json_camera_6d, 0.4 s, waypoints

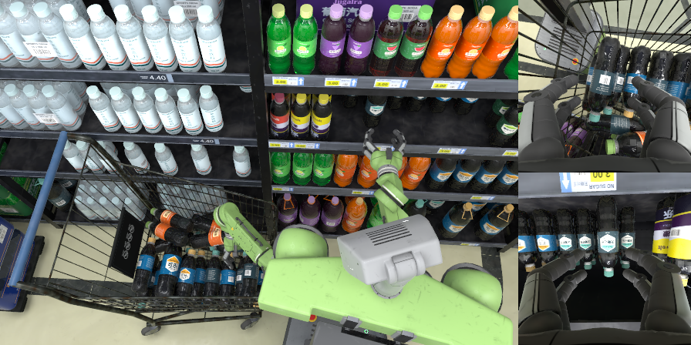R 398 -115 1446, 9 -74 67, -100 -5 8, 60, tips 19 -38 146, 18 38 146, -18 37 147, -18 -37 147. L -64 347 1766, 21 78 60, -98 18 11, 77, tips 19 47 147, 18 -46 147, -18 -46 147, -18 46 147. Base. Camera 2432, -5 -46 -88
{"right": {"position": [0.398, -0.115, 1.446], "rotation": [0.028, 0.673, 0.739, -0.995, -0.050, 0.083], "gripper": 0.060, "thumb": [0.019, -0.038, 0.146], "index": [0.018, 0.038, 0.146], "middle": [-0.018, 0.037, 0.147], "ring": [-0.018, -0.037, 0.147]}, "left": {"position": [-0.064, 0.347, 1.766], "rotation": [0.023, 0.605, -0.796, -0.977, 0.181, 0.110], "gripper": 0.077, "thumb": [0.019, 0.047, 0.147], "index": [0.018, -0.046, 0.147], "middle": [-0.018, -0.046, 0.147], "ring": [-0.018, 0.046, 0.147]}, "base": [0.000, 0.000, 0.000]}

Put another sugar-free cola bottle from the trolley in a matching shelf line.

{"right": {"position": [0.398, -0.115, 1.445], "rotation": [0.028, 0.673, 0.740, -0.995, -0.050, 0.083], "gripper": 0.060, "thumb": [0.019, -0.038, 0.146], "index": [0.018, 0.038, 0.146], "middle": [-0.018, 0.037, 0.147], "ring": [-0.018, -0.038, 0.147]}, "left": {"position": [-0.053, 0.357, 1.771], "rotation": [-0.152, 0.582, -0.799, -0.979, 0.023, 0.203], "gripper": 0.076, "thumb": [0.019, 0.047, 0.147], "index": [0.018, -0.046, 0.147], "middle": [-0.018, -0.046, 0.147], "ring": [-0.018, 0.046, 0.147]}, "base": [0.000, 0.000, 0.000]}
